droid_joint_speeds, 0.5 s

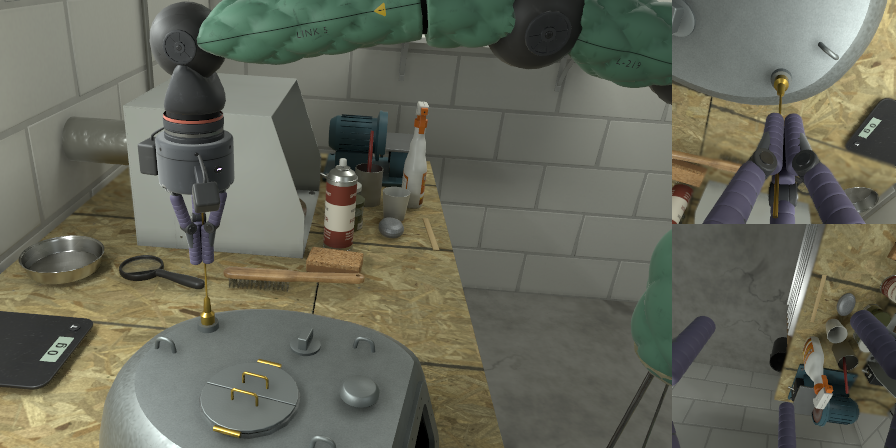R joints -30 21 14 81 -18 75 36, 495 7 468, 0 0 -100, 0 100 0, 102. L joints 49 53 0 35 -13 77 -43, 471 738 256, 0 -1 -100, -8 100 -1, 2. Torso joints 415. Camera -78 1029 587, 66 -61 -42, -66 -75 6

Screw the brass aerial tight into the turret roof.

[0.00, -0.01, 0.00, 0.01, 0.00, 0.00, 0.00, 0.00, 0.00, -0.01, 0.01, 0.01, 0.00, -0.01, 0.00, 0.75, 0.000]
